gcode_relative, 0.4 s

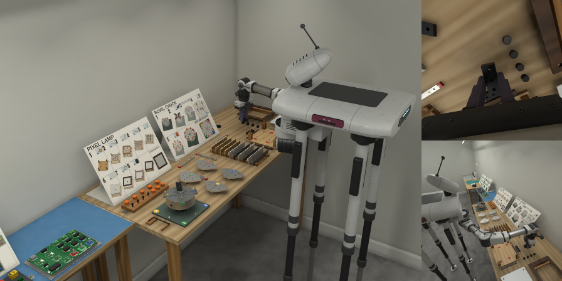R 723 -394 928, 0 0 -100, -31 -95 0, 24. Base. Camera -584 1829 2063, 51 -73 -45, -82 -57 -2

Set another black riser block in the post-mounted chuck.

G91 G1 X-8.4 Y32.1 Z85.9 A0.0 B-0.1 C-0.8 S0.7
